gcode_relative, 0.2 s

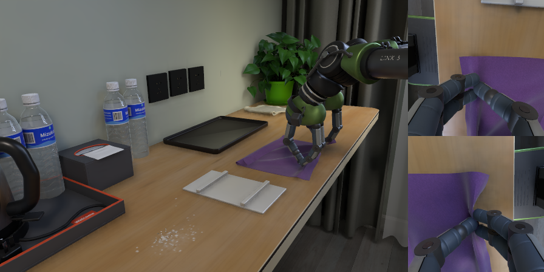R 334 -79 791, 0 0 -100, -100 1 0, 0, tips 0 -7 146, 12 5 147, -12 5 147. L 332 91 791, 0 0 -100, 100 -1 0, 0, tips 0 5 145, 12 -4 146, -12 -5 146. Base. Camera 96 793 1077, 58 -76 -30, -80 -59 -4

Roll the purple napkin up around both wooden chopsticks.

T2 G91 G1 X2.8 Y-1.6 Z-1.3 A0.0 B0.0 C0.0 S5.3
T2 M100 (thumb) 0.0 10.6 0.6
T2 M100 (index) 0.0 -10.5 0.5
T2 M100 (middle) 0.0 -10.3 0.4
